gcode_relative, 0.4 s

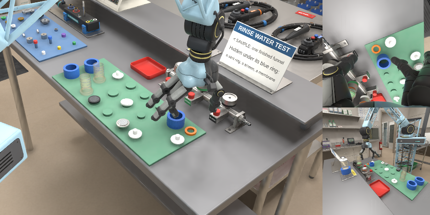R 628 -326 946, -1 2 -100, -65 76 2, 96, tips 0 -66 176, 30 124 157, 0 53 178, -30 125 157. Camera -231 -595 1626, 73 32 -60, 42 -91 4

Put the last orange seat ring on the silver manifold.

G91 G1 X-1.9 Y0.1 Z-10.5 A-0.4 B-0.1 C0.2 S65.9
M100 (thumb) 0.0 10.6 0.2
M100 (middle) 0.0 -14.1 -18.3
